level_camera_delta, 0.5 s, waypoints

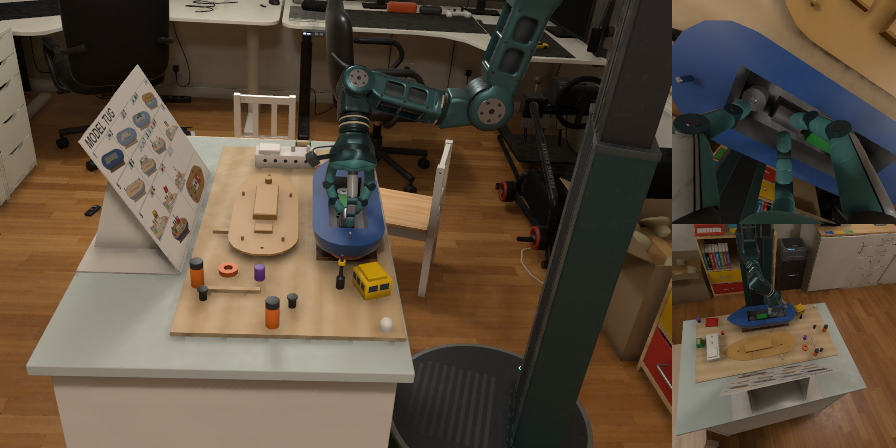R 63 636 1147, 0 100 -7, -2 7 100, 41, tips 0 -52 153, 15 9 152, -14 8 153. Base. Camera 716, 3 51 86, 100 -6 0

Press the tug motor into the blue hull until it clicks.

R500496500500500500496t500500500i497498500m504498499 B500500500
